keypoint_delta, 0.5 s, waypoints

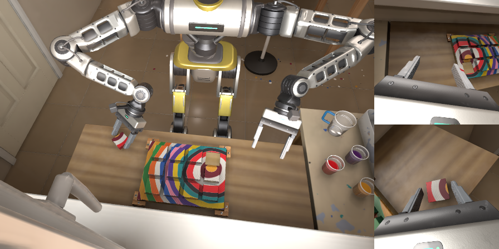R -264 820 466, -48 75 -46, -69 0 73, 70. L 246 709 361, -31 70 -64, -90 0 43, 80. Base. Camera 1643, -1 84 54, 100 2 0

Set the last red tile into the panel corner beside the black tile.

R500500500479500523521500478 L500500500 B500500500
